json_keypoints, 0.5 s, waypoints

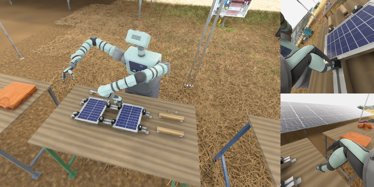R 517 -472 191, 49 50 -71, 71 -70 -1, 35, tips 13 7 105, 13 71 105, 5 36 62. L 474 12 79, -4 3 -100, 66 -75 -5, 2, tips 15 -29 104, 13 -49 105, 5 -38 53. Base. Camera 1089 499 966, -65 -31 -70, -46 89 3
{"right": {"points": [458.6, -532.2, 276.2, 497.5, -452.7, 190.7, 536.5, -490.9, 190.4], "thumb": [13.1, 6.6, 104.6], "index": [13.2, 71.2, 105.5], "middle": [5.4, 36.4, 61.9]}, "left": {"points": [479.5, 9.1, 198.9, 481.4, 3.8, 78.6, 466.9, 20.4, 79.6], "thumb": [14.9, -28.9, 103.8], "index": [13.2, -49.0, 105.5], "middle": [5.4, -38.1, 52.9]}, "base": [0.0, 0.0, 0.000]}

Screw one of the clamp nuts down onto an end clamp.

{"right": {"points": [458.8, -532.5, 275.9, 497.6, -452.9, 190.4, 536.8, -491.3, 190.0], "index": [13.2, 71.6, 105.5], "middle": [5.4, 36.7, 62.0]}, "left": {"points": [473.1, 8.1, 198.4, 471.5, 3.9, 78.0, 477.1, 23.6, 79.0], "thumb": [13.6, -41.5, 99.1], "index": [15.9, -34.3, 99.7], "middle": [5.4, -37.6, 53.4]}, "base": [0.2, 0.1, -0.001]}
